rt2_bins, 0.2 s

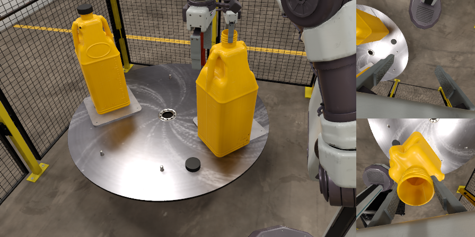R 474 -646 694, 0 0 -100, 34 -94 0, 70. L 443 -57 933, 0 0 -100, 0 100 0, 104. Camera 256 620 1326, 28 -69 -67, -94 -32 -6

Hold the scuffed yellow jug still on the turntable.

0 128 128 132 128 128 128 115 128 128 128 128 128 128 0
